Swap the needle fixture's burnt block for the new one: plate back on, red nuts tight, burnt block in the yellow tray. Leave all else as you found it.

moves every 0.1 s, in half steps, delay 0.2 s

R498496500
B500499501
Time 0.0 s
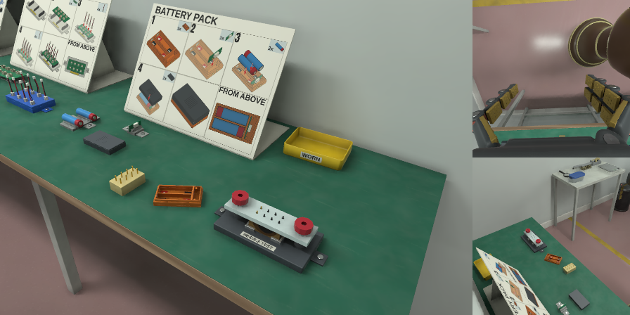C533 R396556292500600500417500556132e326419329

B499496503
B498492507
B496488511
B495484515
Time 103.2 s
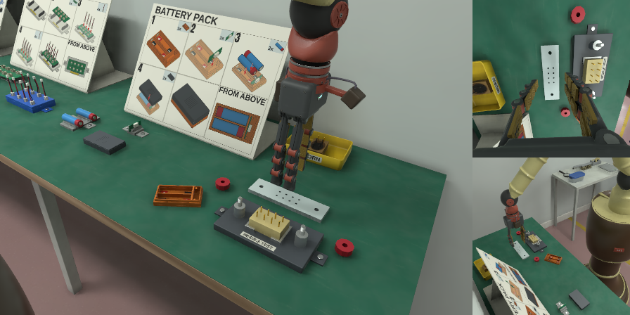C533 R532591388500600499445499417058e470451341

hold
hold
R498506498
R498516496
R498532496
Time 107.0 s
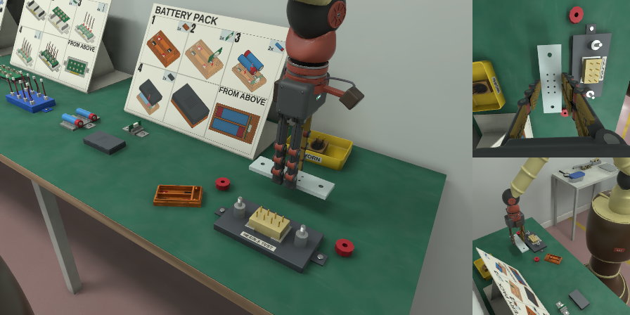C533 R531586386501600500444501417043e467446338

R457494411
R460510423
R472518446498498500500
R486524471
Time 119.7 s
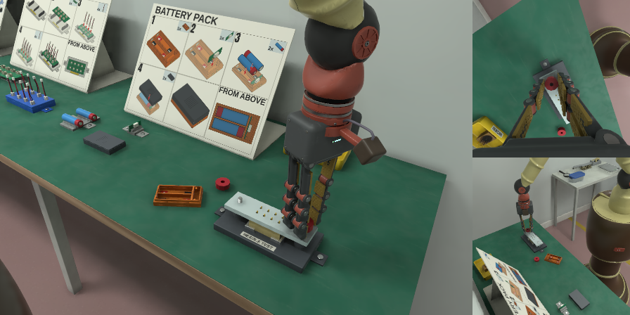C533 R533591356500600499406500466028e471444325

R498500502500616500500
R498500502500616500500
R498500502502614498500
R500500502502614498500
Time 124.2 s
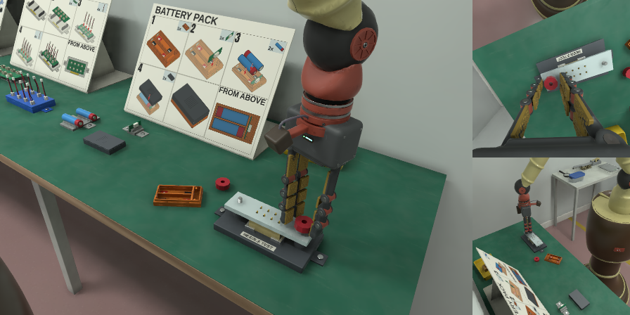C533 R533591356500600500422500563037e470444325

R498498498500386500500
R498496498500386500500
R500496498500386500500
R500496498500386500500
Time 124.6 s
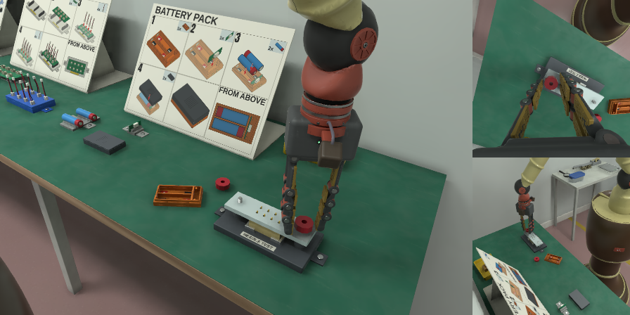C533 R533591356500600500401500485037e470444325

R498496496500386500500
R498496496500388500500
R498496498500388500487
R500498498500386500500
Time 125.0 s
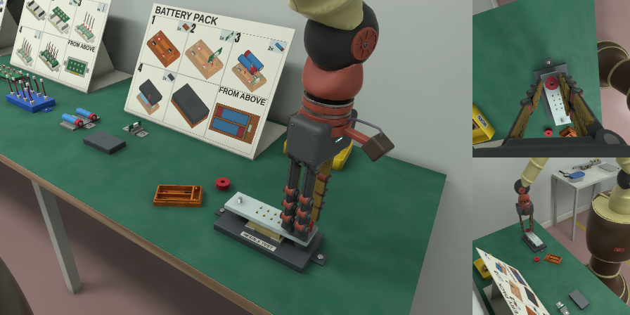C533 R533591356500600500445500417037e470444325

R500498498500394500500
R498496498502434500500
R498496498502486500500
R498496496500546500500
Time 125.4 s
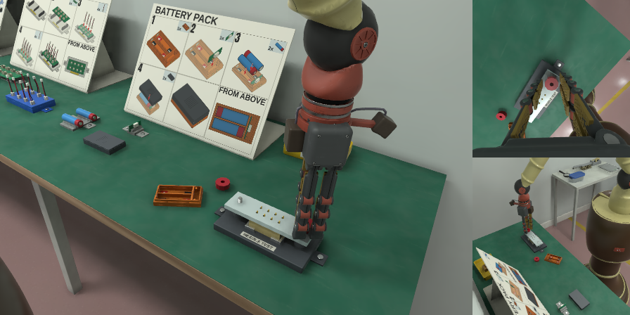C533 R533591356501600500519500402036e470444325

R498496498500590500500
R498496500500610500500
R498496500500614500495
R498496500500614500500
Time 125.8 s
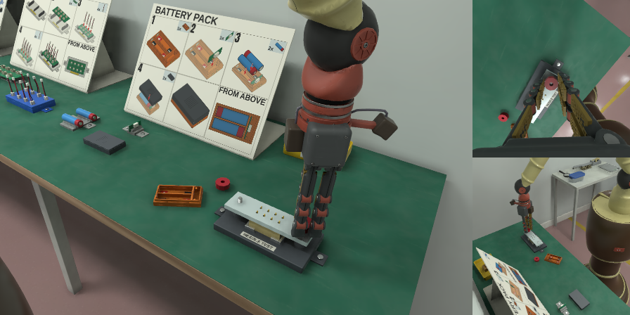C533 R533591356501600500480500402028e470444325

R498496500502612500500
R498496500502612500500
R498496500502614500500
R498496500500614500500
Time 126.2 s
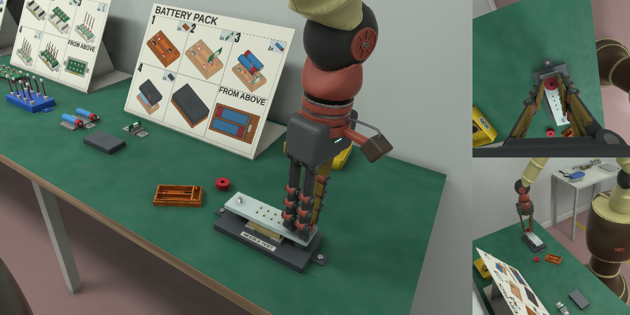C533 R533591356501600500414500449028e470444325

R498496500500614500500
R498496500502614500500
R498496500502614500500
R500496500502614500500
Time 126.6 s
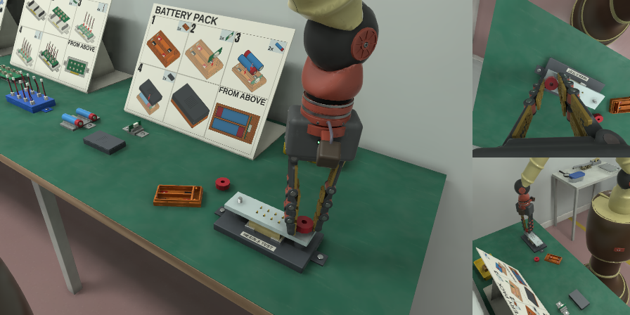C533 R533591356500600499404500529028e470444325

R500496500500614500500
R500496500500614500500
R500496500500612500500
R500496500500612498500
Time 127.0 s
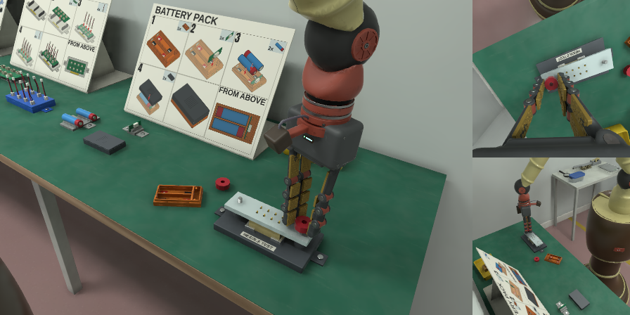C533 R533591356500600499457500590028e471445325

R500496500500614498500
R500496500500614498500
R500496500502614500500
R500496500502614500500
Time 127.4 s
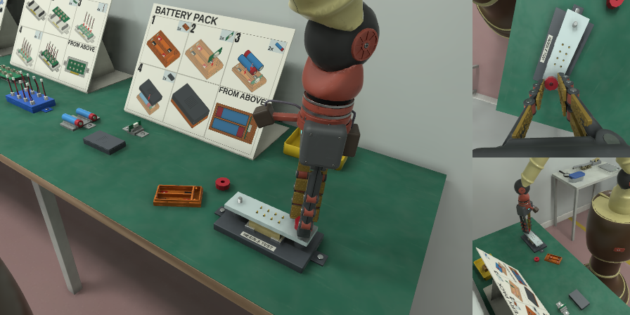C533 R533592356500600500538500593028e470445325

R500496500500614498500
R500496500500612498500
R500496500500612500500
R500496498502614500500
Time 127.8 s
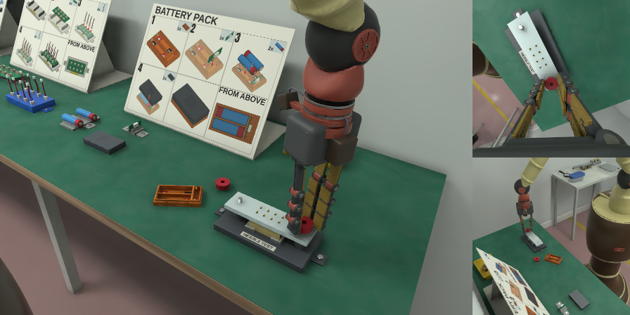C533 R533592356500600499594500534028e470445325

R500496498500614498500
R498496500500614498500
R498496500500606500510
R498496500500568500509
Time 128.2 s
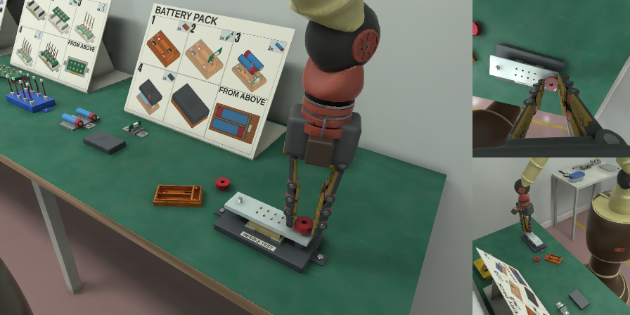C533 R533592356500600500589500454028e470445325

R498496498500528498500
hold
hold
R500498498
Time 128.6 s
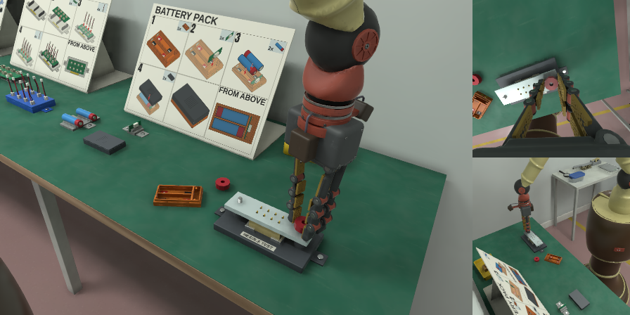C533 R533592356500600500562500422030e470444325

hold
hold
hold
hold
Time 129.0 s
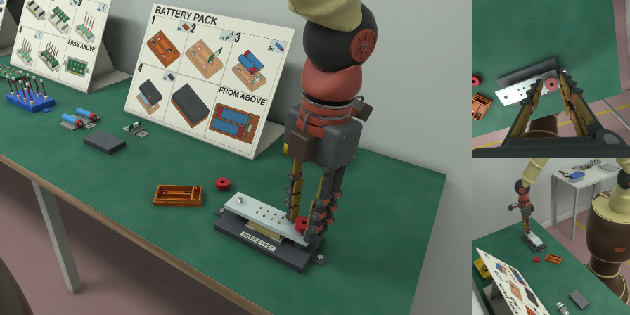C533 R533592356500600500562500422037e470445325

R498496498500454500500
R498496498500408500500
R500496498500388500500
R500496498500386502500
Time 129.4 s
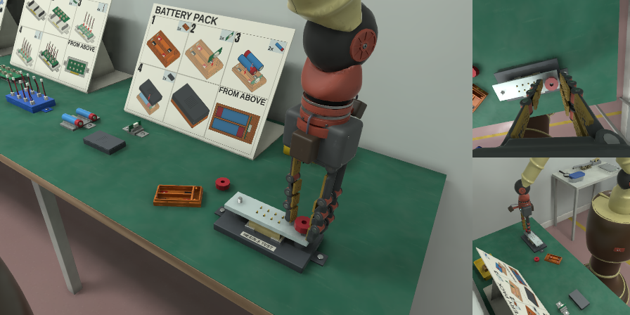C533 R533592356501600500584499446037e470445325

R498496498500386502500
R498498496500386500500
R498498496502386500500
R498496498502388500500
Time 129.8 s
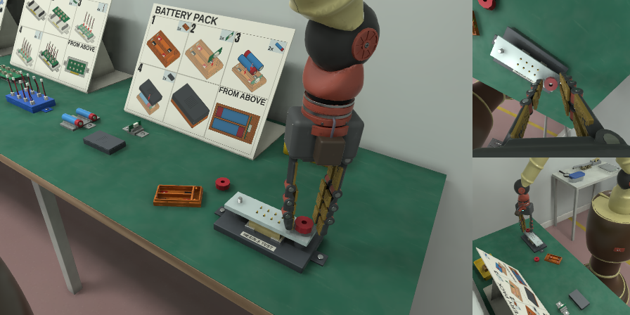C533 R533592356500600500597500526037e470445325

R500496498500388500500
R498496498500386500500
R500496498500386500500
R500496496500386500500
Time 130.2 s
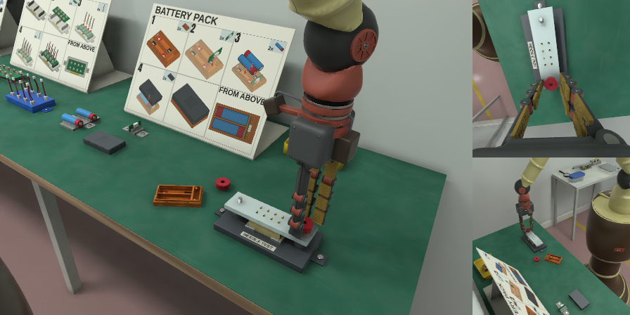C533 R533592356500600500546500589037e470445325

R498498496500386500500
R498498498500386500500
R498496498500386500500
R500496498500388500500
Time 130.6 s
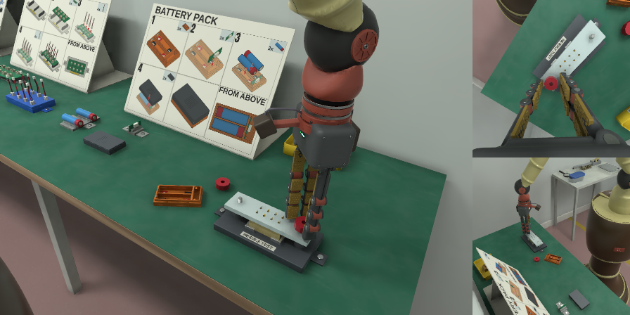C533 R533592356500600500464500593037e470445325

R500496498500388500500
R500496498500386500500
R498496498500386500500
R498498498500386500500
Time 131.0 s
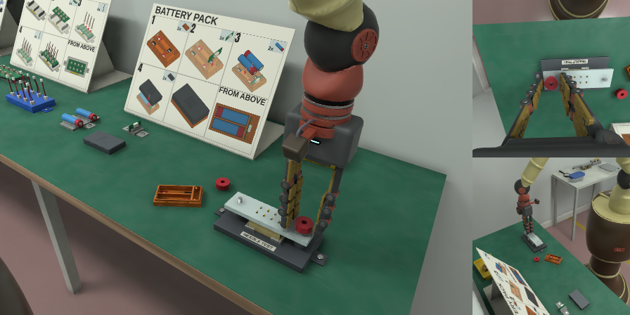C533 R533592356500600500407500536037e470445325

R498498498500386500500
R498496498500386500500
R498496498502388500500
R498496496502388500500
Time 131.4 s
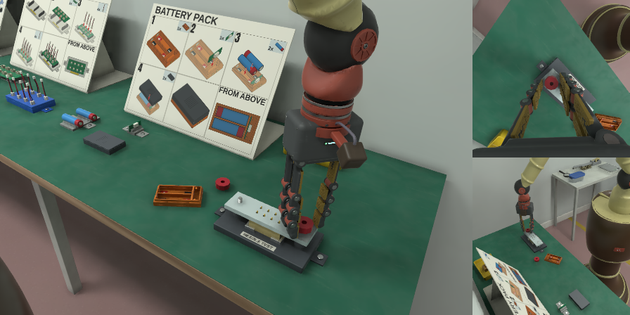C533 R533592356500600500411500455037e470445325

R500498496500386500500
R500496498500386500487
R500496500500386500500
R498496498500394500500
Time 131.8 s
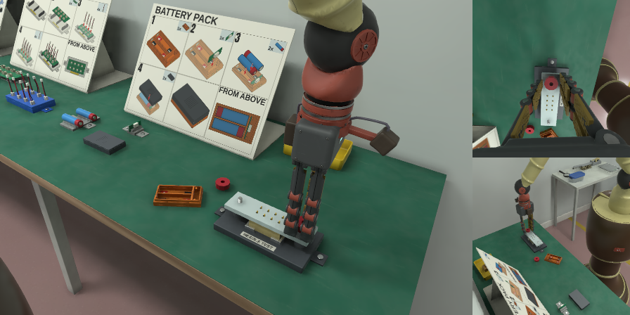C533 R533592356500600500473500404037e470445325

R498496498500436500500
R498496496500486500500
R498498496500544500500
R498498498502590500500
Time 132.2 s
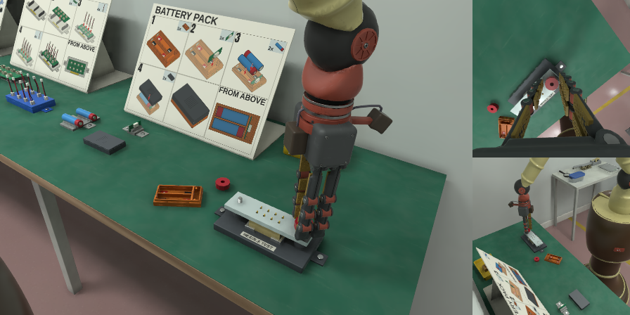C533 R533592356500600500520500402029e470445325

R498498498500610500500
R498498498500614500495
R498498498500614500500
R498498500500612500500
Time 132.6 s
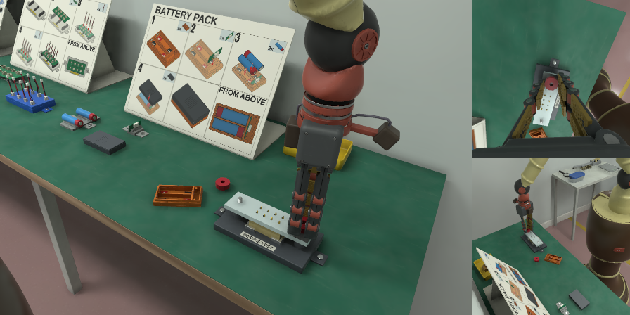C533 R533592356500600500450500413028e470445325

R498498500500612500500
R498498500500614500500
R498498500500614500500
R498498500502612500500
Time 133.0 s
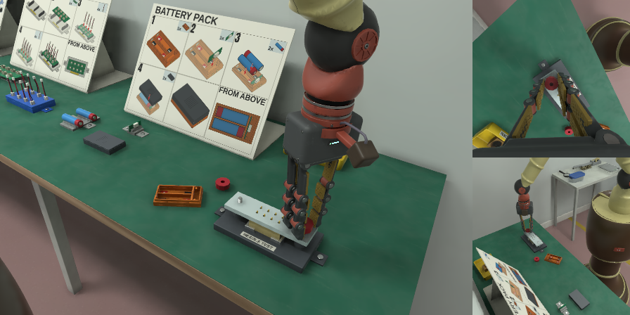C533 R533592356500600500402500478028e470445325

R498498500502612500500
R498498500500614500500
R498498500500614500500
R498498500500612500500
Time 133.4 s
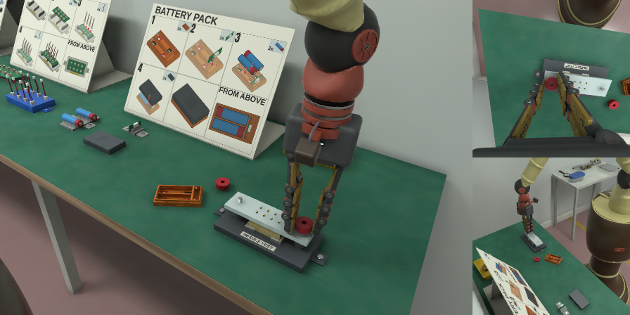C533 R533592356500600500418500557028e471445325

R500498500500612498500
R500498500500614498500
R500498500500614498500
R500498500500612498500
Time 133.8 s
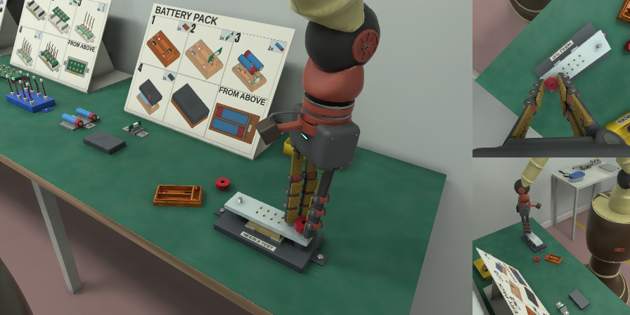C533 R533592356500600500487500599028e471445325

R500498500500612500500
R500498500500614500500
R500498500500614500500
R500498500500612498500
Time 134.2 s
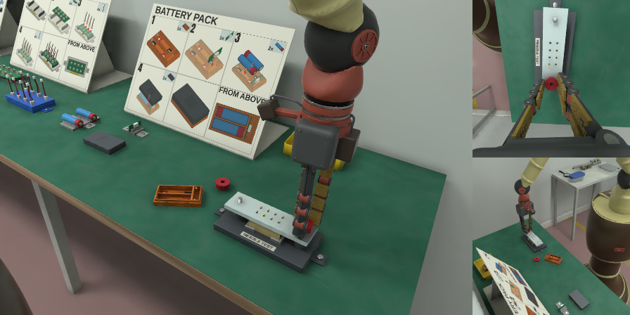C533 R533592356500600500564500577028e471445325

R500498500500612498500
R500498498500614500500
R500498498500614500500
R500498498500614500500
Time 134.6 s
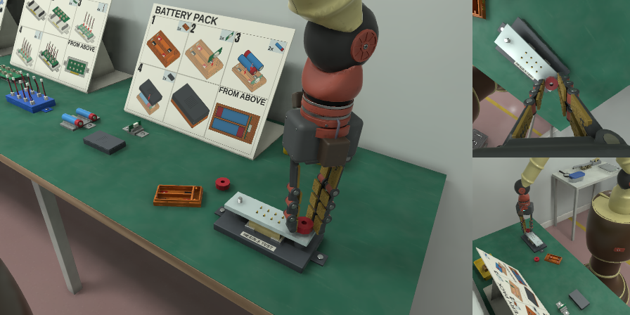C533 R533592356500600500600500504028e471445325

R500498498500612498500
R500498498500606498510
R498498498500570500509
R498498498500528500500
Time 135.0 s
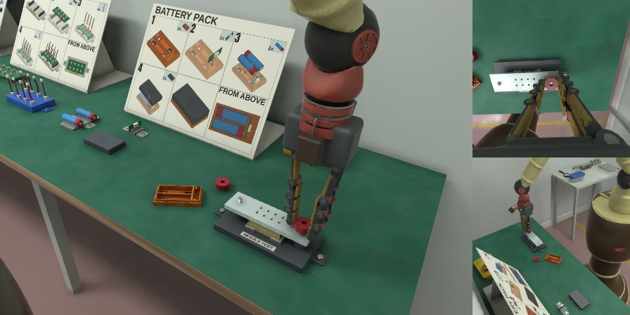C533 R533592356500600500572500430028e471445325

hold
hold
hold
hold
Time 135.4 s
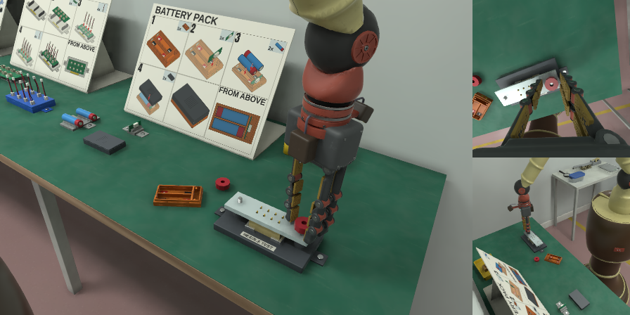C533 R533592356500600500562500422037e471445325

R500496498
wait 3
R498496498500454500500
R498496498500408500500
R498496498502388500500
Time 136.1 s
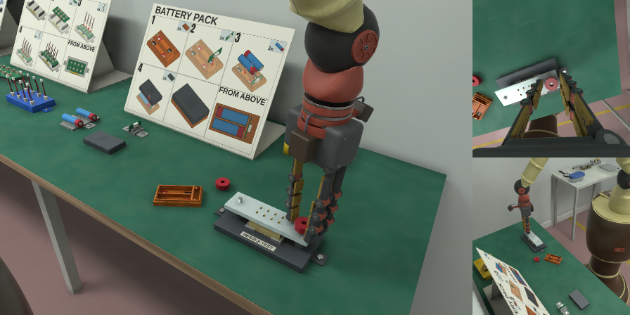C533 R533592356500600500572500430037e471445325

R500496496502388500500
R500496496500388500500
R500496498500386500500
R498498498500386500500
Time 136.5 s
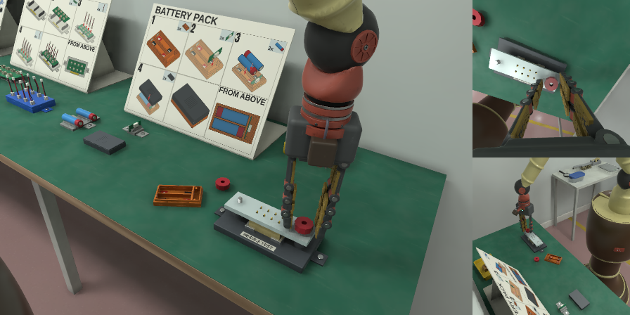C533 R533592356500600500600500505037e470445325

R498498498500386500500
R498496498500386500500
R500496498502386500500
R500496496500386500500
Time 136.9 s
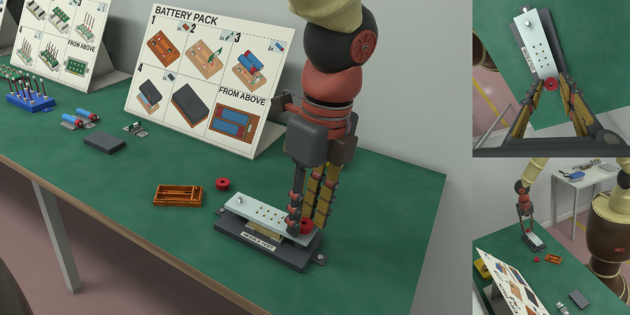C533 R533592356500600500563500578037e470445325

R498498496500388500500
R498496498500388500500
R498496498500386500500
R500496498500386500500
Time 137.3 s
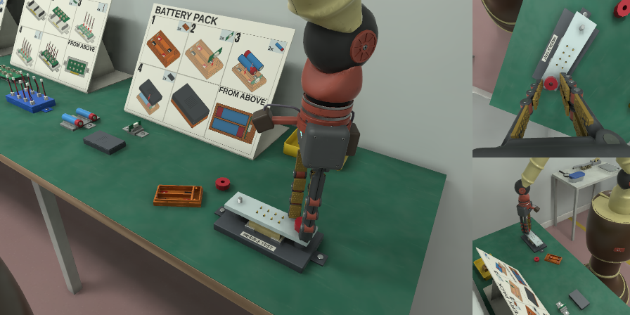C533 R533592356500600500485500599037e470445325

R500498498500386500500
R500496498500386500500
R498496498500386500500
R498496498500388500500
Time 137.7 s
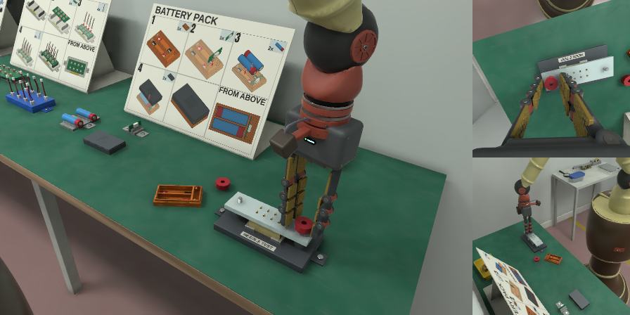C533 R533592356500600500416500555037e470445325

R498498498500388500500
R500498498500386500500
R500496498500386500500
R498496498500386500500
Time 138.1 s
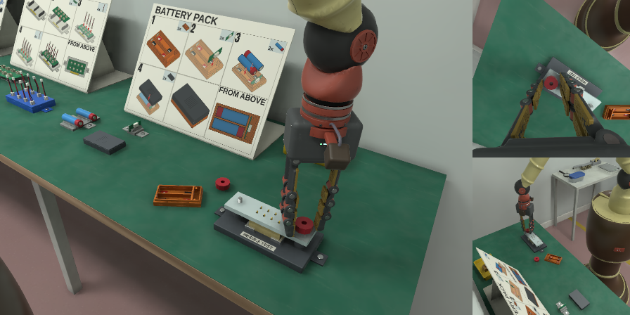C533 R533592356500600500403500475037e470445325

R498496498500386500500
R498496496500386500500
R500496496502388500487
R498498498502388500500
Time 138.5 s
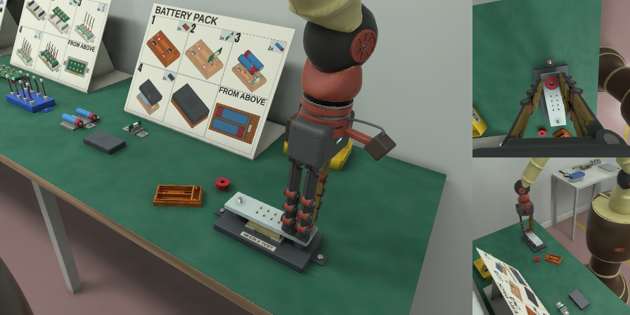C533 R533592356500600500454500411037e470445325

R498498498500394500500
R498496498500434500500
R500496498500486500500
R500496498500546500500
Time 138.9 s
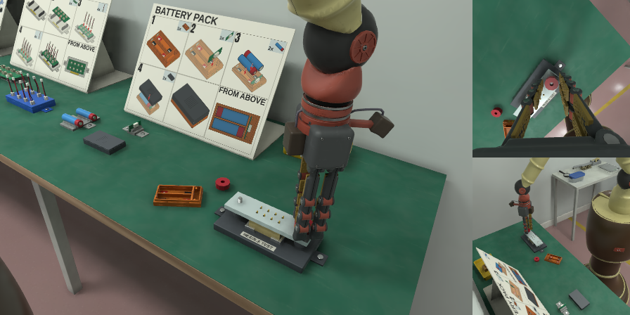C533 R533592356500600500521500402029e470445325

R500496498500590500500
R500496498500610500500
R500496498500612500500
R498496498500612500500
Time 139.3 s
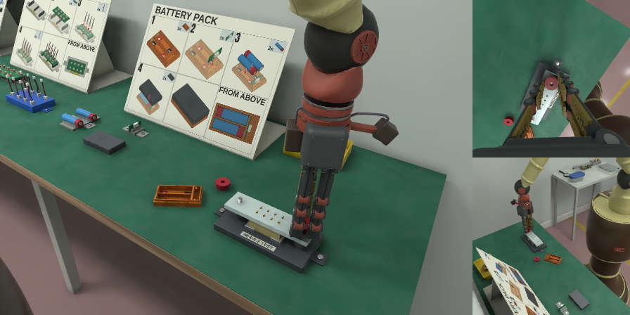C533 R533592356500600500469500405028e471445325

R498496498500614500500
R498496498500614500500
R498496498500612500500
R498496498500612500500
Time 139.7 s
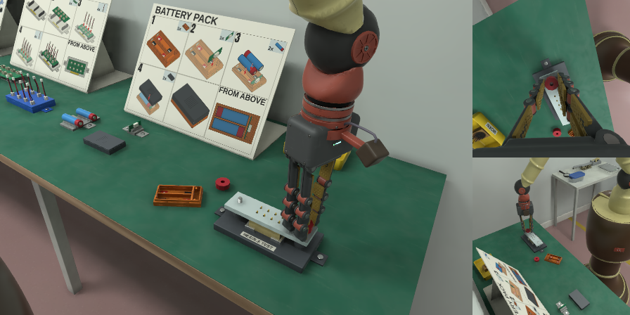C533 R533592356500600500409500459028e471445325

R498496498500612500500
R498496500500614500500
R498496500500614500500
R498496500500614500500
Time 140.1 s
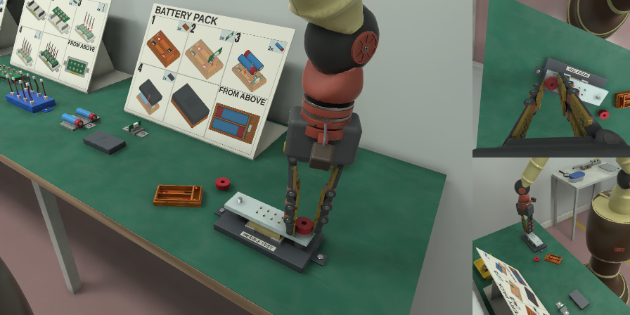C533 R533592356500600500408500539028e470445325

R498496500500612500500
R498496500500612500500
R498496500500614500500
R498496500500614498500
